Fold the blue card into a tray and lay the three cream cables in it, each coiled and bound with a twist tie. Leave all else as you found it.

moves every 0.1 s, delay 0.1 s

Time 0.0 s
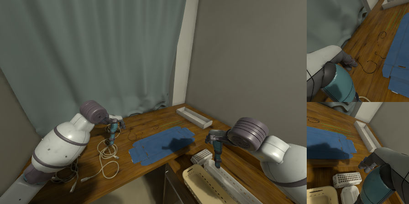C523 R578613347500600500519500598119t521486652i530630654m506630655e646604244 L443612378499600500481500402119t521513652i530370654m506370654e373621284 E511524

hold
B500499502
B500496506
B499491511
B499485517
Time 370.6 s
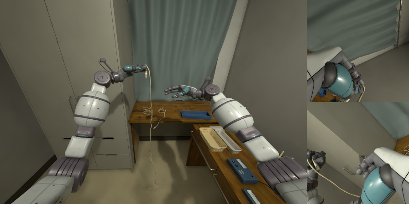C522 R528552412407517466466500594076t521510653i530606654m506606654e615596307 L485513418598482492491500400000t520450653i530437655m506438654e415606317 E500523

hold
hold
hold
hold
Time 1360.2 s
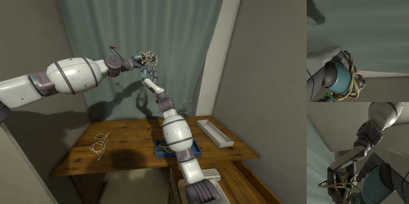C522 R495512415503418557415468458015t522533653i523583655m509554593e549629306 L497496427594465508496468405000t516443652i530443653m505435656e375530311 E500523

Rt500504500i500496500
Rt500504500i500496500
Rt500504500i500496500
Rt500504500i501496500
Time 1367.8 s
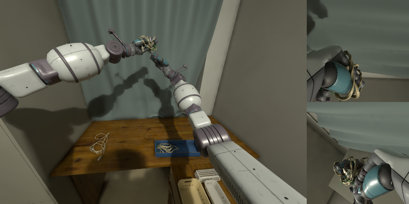C522 R499493422441450437445468577000t520552653i526565655m509556579e558577333 L499474428589456508492467406000t516443652i530443653m505435656e381524313 E500523

R503496500510513489500
R503498499510513489500
R503497498510513490500 L500500499
R503497498510514491500
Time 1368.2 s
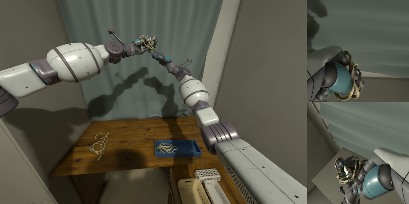C522 R500492422424470443454464581000t520552653i526565655m509556579e566574333 L499473427589455507491467406000t516443652i530443653m505435656e381524313 E500523

R502497498509515491500 L499499499499501499500
R502497497509515491500
R502497496509516492500
R502498496509516493500 L500500499
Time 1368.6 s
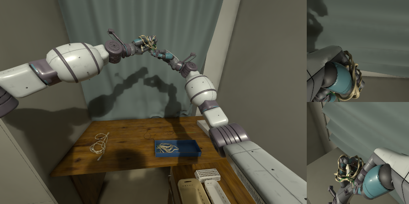C522 R500492422410487458467458584000t520552653i526565655m509556579e575575331 L499473427589454507490466406000t516443652i530443653m505435656e380525313 E500523

R502498496508516493500e527505491
R502497496508516493500e528501491 L500500499500501499500
R502497495509516492500 L500499499
R500500496508516492500
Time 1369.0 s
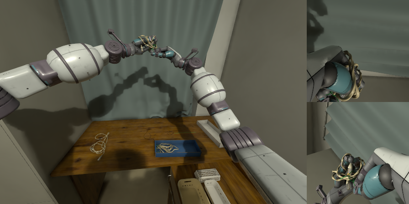C522 R501492422403499477480451585000t519552653i526565655m509556579e586578328 L499473427588454507490466406000t516443652i530443653m505435656e380525314 E500523

R500498496508516493500 L499499500
R500497495509516493500 L499499499500500499500
R500498495509516493500
R500498495508516493500
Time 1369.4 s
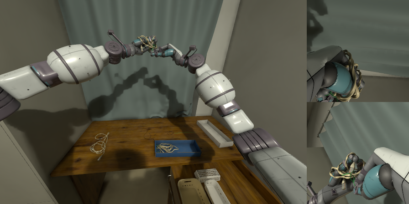C522 R501492421401513504495441581000t519552653i526565655m509556579e597577324 L498474427588453506489466407000t516443652i530443653m505435656e380526314 E500523

R500498495508516492500 L500499499499501500500
R499498495509516492500
R498499495509516492500 L499500499
R498499496509516492500 L499501500500500499500
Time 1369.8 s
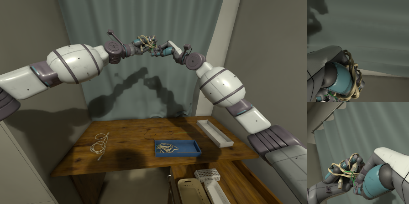C522 R501491420407522529506432573000t519552653i526565655m509556579e608571320 L498473427588453506488465407000t516443652i530443653m505435656e380527314 E500523

R498499497508515493500 L499500500
R499499498505509496500
hold
hold
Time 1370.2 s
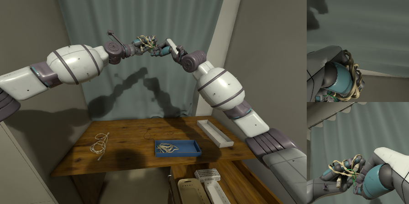C522 R500491419414525545512425565000t519552653i526565655m509556579e607575320 L498473426588452506488465407000t516443652i530443653m505435656e380527314 E500523

hold
hold
hold
hold
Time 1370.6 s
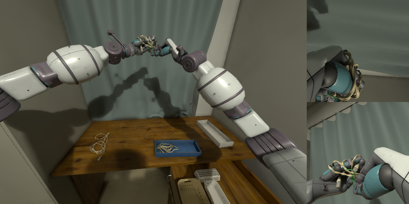C522 R501491419415525546512425565000t519552653i526565655m509556579e607575320 L498473426588452506488465407000t516443652i530443653m505435656e380527314 E500523

R500500500501502499500
R499500499504507496500 L500500500500501500500
R498500497507512494500 L500500499
R497499495509515493500 L499500499
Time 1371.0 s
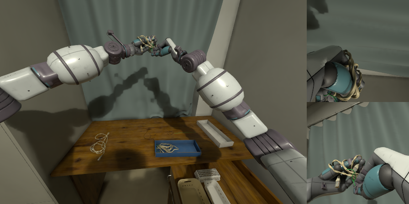C522 R501491419419526552513422561000t519552653i526565655m509556579e605576321 L498473426588452506487465407000t516443652i530443653m505435656e380528314 E500523

R496499496509516493500 L498499499500500499500
R496499496509516492500 L499499499
R497500496509516492500 L500500499499501499500
R497500496509516493500
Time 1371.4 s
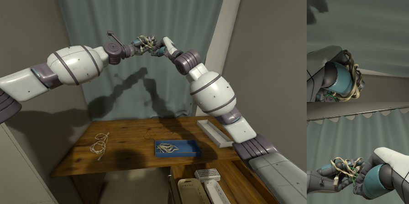C522 R501491419433527569516414549000t519552653i526565655m509556579e598583322 L498473426587451506487465407000t516443652i530443653m505435656e380529314 E500523

R497500496509516493500e481511504 L500500499
R496501497509516492500e483509504
R496500497509516492500e483508504 L499499499500500499500
R495501497509516492500e481509503
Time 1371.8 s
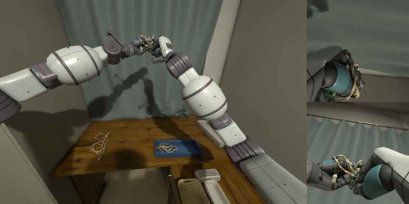C522 R500490418457522587516406531000t519552653i526565655m509556579e590587324 L498473426587451505486465408000t516443652i530443653m505435656e380529314 E500523

R496500497509516492500e482508503 L500500500500501499500
R496501498509516492500e482507502 L500500499
R496503499509516492500e483508502 L500502500
R496501498509516492500e484506502
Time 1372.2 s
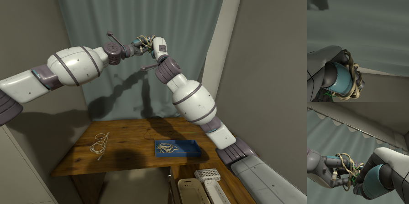C522 R500491417480514597510402516000t519552653i526565655m509556579e583591325 L498473425586450504484465408000t516443652i530443653m505435656e380530315 E500523

R497502498509516492500e485506502 L499500499499501500500
R496501498509515492500 L500499499499501499500
R496501499509515492500 L499499499
R496501499509515492500
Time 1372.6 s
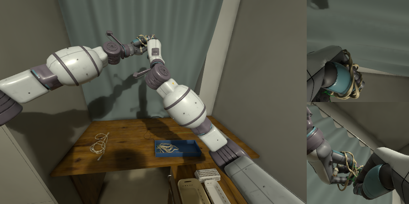C522 R499490416500504600501400504000t519552653i526565655m509556579e577593325 L497472425586449504483464408000t516443652i530443653m505435656e380530314 E500523

R496502500509516492500e490501501
R496503500509516492500e492499501
R497502500510515492500e493498502 L500499499500501499500
R497502501509515492500 L500500499
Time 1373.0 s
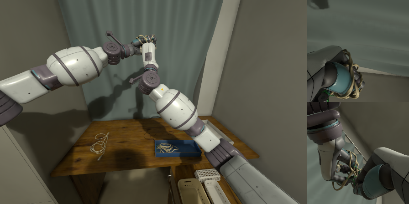C522 R499490416525487596487401490000t519553653i526565655m509556579e573594326 L497472425586449504483464408000t516443652i530443653m505435656e380531314 E500523

R497502501508514493500
R498500500506509496500
hold
hold
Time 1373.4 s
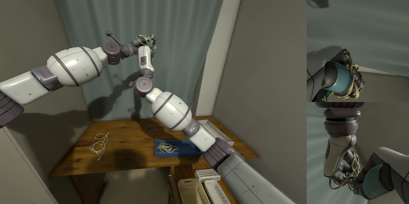C522 R498490415538475589477404483000t519553653i526565655m509556579e570593327 L497472424585448503482464408000t516443652i530443653m505435656e380532314 E500523

hold
hold
hold
hold
